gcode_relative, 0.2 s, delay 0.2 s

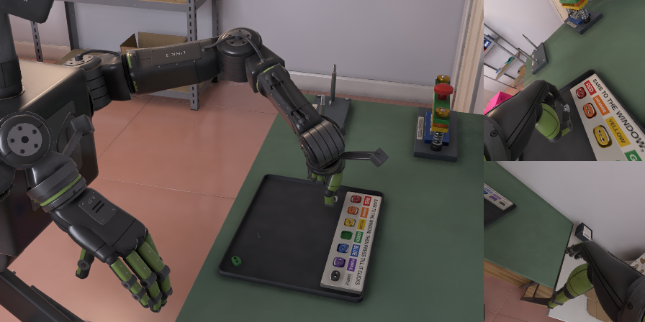R 384 -274 211, 0 0 -100, 100 0 0, 96, tips 15 -12 123, 21 106 124, 4 106 125, -13 107 122, -28 104 102. L 545 285 13, 0 2 -100, 10 -99 -2, 5, tips 18 -32 106, 18 -60 108, 6 -45 63, -10 -43 56, -22 -42 51. Base. Camera 745 -843 789, -28 81 -52, 94 33 0

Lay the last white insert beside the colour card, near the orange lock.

T2 G91 G1 X3.4 Y0.2 Z-3.0 A0.0 B0.0 C0.0 S0.0
